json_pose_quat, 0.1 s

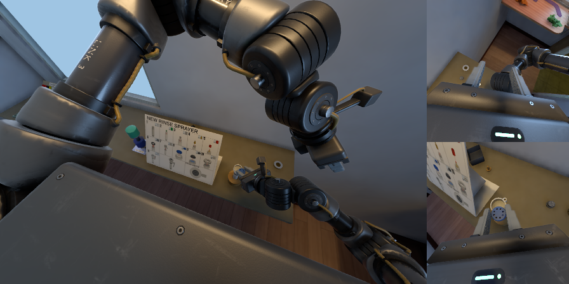R 409 -7 1021, 51 53 -68, 72 -70 0, 31. L 374 -179 1312, 22 -67 -71, -95 -31 0, 54. Camera 118 24 1605, 55 20 -81, 34 -94 0
{"right": {"position": [0.409, -0.007, 1.021], "rotation": [0.156, -0.844, -0.358, -0.368], "gripper": 0.031}, "left": {"position": [0.374, -0.179, 1.312], "rotation": [0.226, 0.748, -0.541, 0.310], "gripper": 0.054}}

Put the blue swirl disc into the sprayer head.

{"right": {"position": [0.420, 0.005, 1.018], "rotation": [0.156, -0.844, -0.357, -0.368], "gripper": 0.029}}
